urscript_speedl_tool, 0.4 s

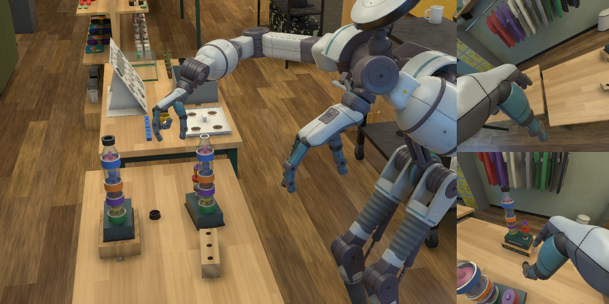R -210 841 1790, 10 87 -49, -96 -4 -27, 37, tips 22 17 154, 21 96 155, 8 54 93. L 188 621 1107, -1 100 -1, 90 1 43, 119, tips 22 14 152, 30 -130 154, 6 -130 154. Base. Camera 1123, 0 45 89, 100 1 0

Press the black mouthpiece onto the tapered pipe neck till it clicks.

speedl(in_tool([-0.095, 0.073, 0.190, -0.13, 0.56, 0.23]), a=5) # right
rq_move(184) # right
set_thumb([0.000, 0.003, 0.000]) # right
set_index([0.000, -0.001, 0.000]) # right
set_middle([0.000, 0.001, 0.001]) # right
speedl(in_tool([0.000, 0.000, 0.000, 0.00, 0.00, 0.00]), a=5) # left
rq_move(0) # left
set_thumb([0.000, 0.000, 0.000]) # left
set_index([0.000, 0.000, 0.000]) # left
set_middle([0.000, 0.000, 0.000]) # left
set_base([0.000, 0.000, 0.000])
